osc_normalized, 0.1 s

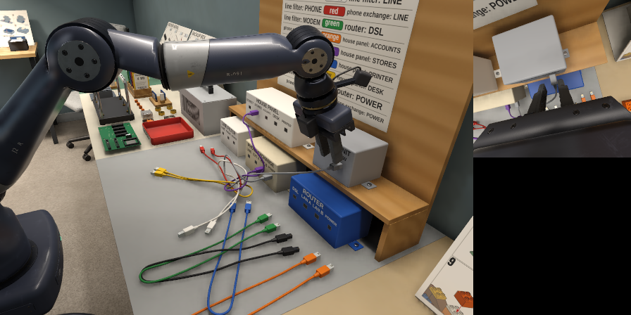R 725 -204 182, 40 2 -92, 3 -100 -1, 25. Base. Camera 299 -643 486, 39 79 -48, 90 -44 1

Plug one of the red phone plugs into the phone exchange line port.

[-0.030, 0.115, 0.029, 0.001, 0.007, 0.087, 0.62, 0.000, 0.000, 0.000]
